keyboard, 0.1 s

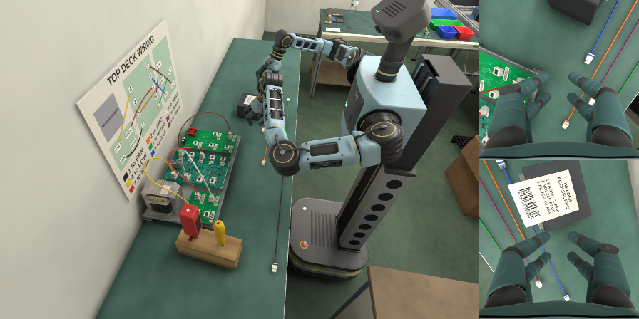R 120 697 1173, -34 93 -15, -81 -21 54, 25, tips 18 -21 131, 19 21 131, -19 21 131, -19 -21 131. L 65 708 896, -22 95 22, 96 18 20, 26, tips 19 21 131, 19 -21 131, -19 -21 131, -19 21 131. Base. Camera 822, 0 73 68, 100 0 0

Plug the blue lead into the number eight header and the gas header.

R> d8 f8 w22 i2 q2 l2 x1 L> d6 f8 w10 k2 e3 l1
